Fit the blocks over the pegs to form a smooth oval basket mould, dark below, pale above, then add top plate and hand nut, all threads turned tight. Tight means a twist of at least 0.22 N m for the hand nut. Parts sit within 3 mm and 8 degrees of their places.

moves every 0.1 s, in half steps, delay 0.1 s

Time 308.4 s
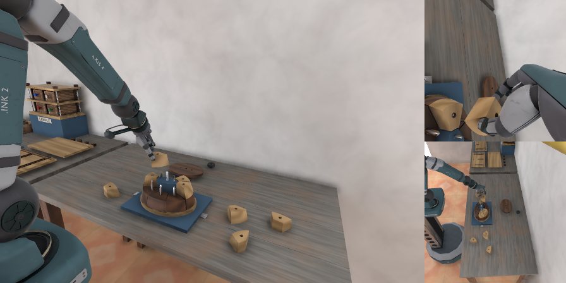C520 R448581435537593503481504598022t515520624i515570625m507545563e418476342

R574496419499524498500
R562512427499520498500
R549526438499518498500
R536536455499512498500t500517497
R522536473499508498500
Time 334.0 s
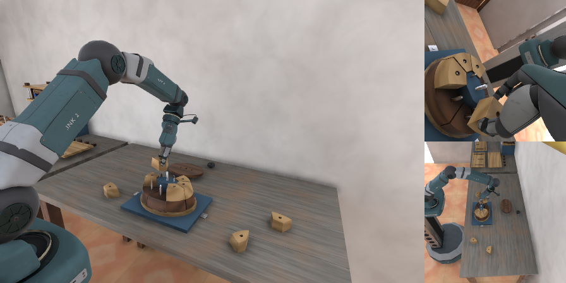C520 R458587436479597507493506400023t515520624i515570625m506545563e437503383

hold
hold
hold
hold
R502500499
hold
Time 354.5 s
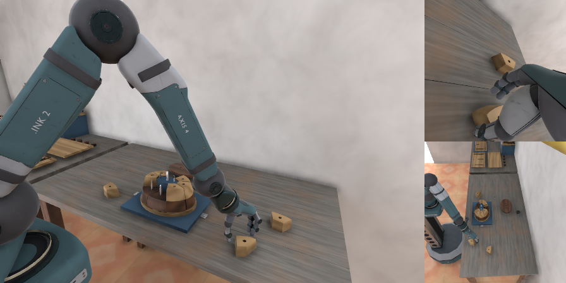C520 R524617378502600496588500548060t515509624i523584625m506584625e458489344

R500484500
R500490500
R500496500
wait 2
Ri500501500m500499500
Rt500495501i499507501m499488496
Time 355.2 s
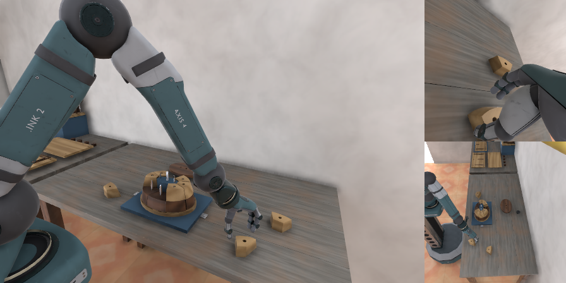C520 R524614378502600496588500548060t515509624i523584625m506584625e456488343

Rt500487501i496513501m498470481
Rt500482499i494518499m499464462
Rt500484498i494513498m501474459
Ri495508498
hold
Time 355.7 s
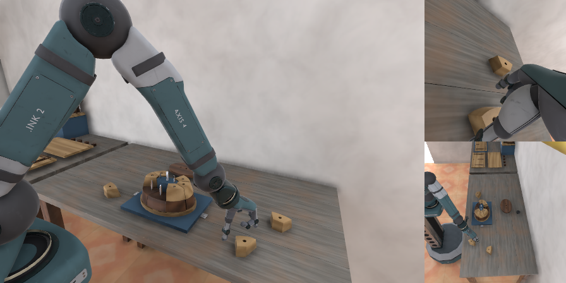C520 R524614378502600496588500548069t515491624i517604625m506545584e456488343

Rm500499494
Rm500500495
Rt500504501i500497501
R500500500499498498500t500515501i500487501
R499500498496492496500i500487501
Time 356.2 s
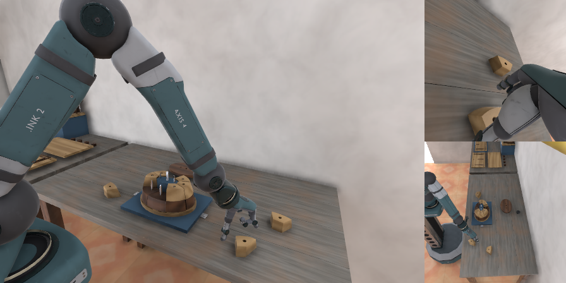C520 R524614378502600496588500548067t515490624i515602625m506544574e456488343

R498500496491484491500t500505501i500498501
R499500494487476487500t500501500i500501500
R499502494481470480500t500503500i500498499
R498502492479464475500t500509500i501490500m500500498
R497502490475460472500t500510500i501491499m500500497
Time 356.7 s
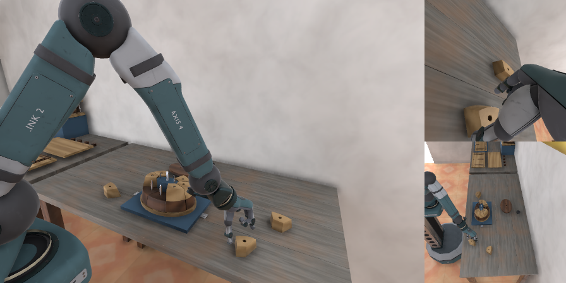C520 R525614377517598486576496565050t516503625i515591627m506544574e455488343

R499502489472460471500t500499500i500505499m500499500
R499502489474466475500i499504499m500500502
R498502492478472478500
R499502494483478484500
R500502496488486490500
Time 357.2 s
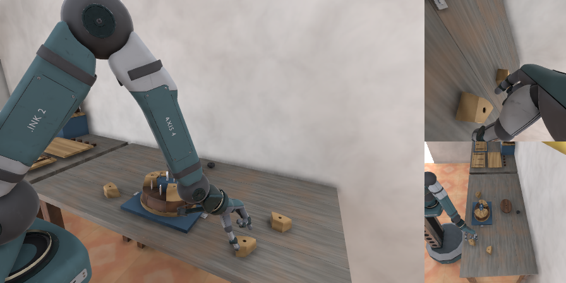C520 R525614374545586475551498586048t516504625i515591626m506544574e456488344

R498502496495492494500
R499500498
R500500500500500500500
hold
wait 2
R500504500t499503500i500496500
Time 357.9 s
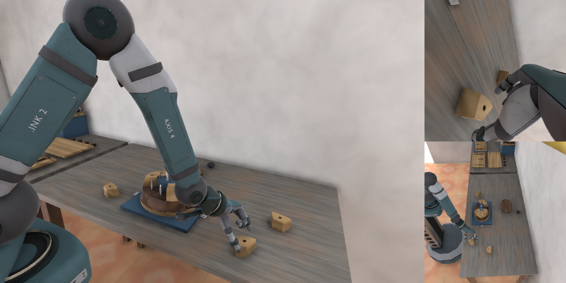C520 R525615373549583474547500588049t516503625i515591625m506544574e456488344

R500510500
R502518499i500496500
R502524499499500498500t500503500i500495500
R500522500
R500516500t500503500i500495500
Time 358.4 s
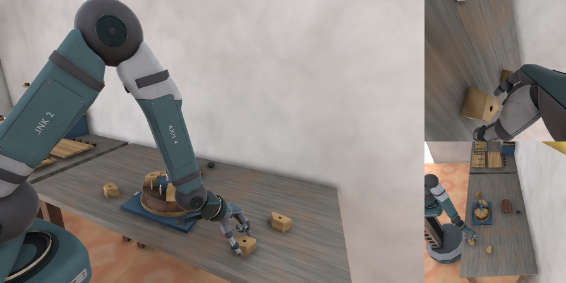C520 R526619373550583474547500589042t515507625i515584625m506544574e459491345

Rt500503500i500495500
Ri500495500
Rt500503500i500495500
Rt500503500i500495500
Rt500503500i500495500
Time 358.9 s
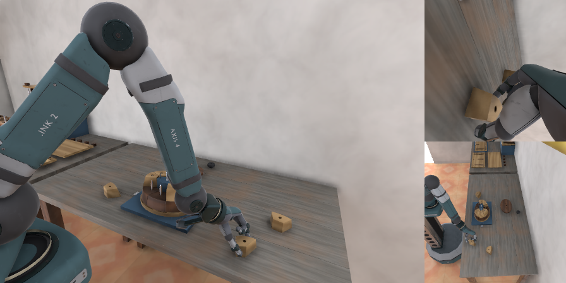C520 R526620373550583474546500589035t515511625i515578626m506544574e461492346

Rt500504500i500495500
Rt500504500i500494500
Rt500504500i500494500
Rt500501500i500498500
Rt501505499i501495499m500500498
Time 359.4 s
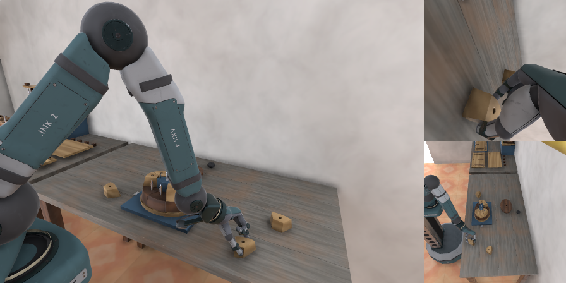C520 R526620373550583474546500589028t515514625i515571626m506544574e461492346

Rt501508499i501493498m500500497
Rm500500497
Rt500509499i500492498m500500497
Rm500500497
Ri501492499m500500497
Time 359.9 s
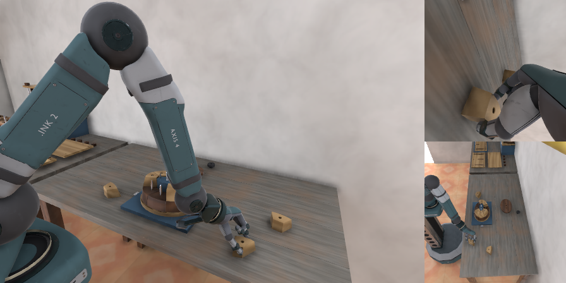C520 R526620373550583474546500589026t515516624i515570625m506544570e461492346

Rm500500497
hold
Rm500500497
hold
Rm500500497
R500500500502504504500
R500500500504508509500
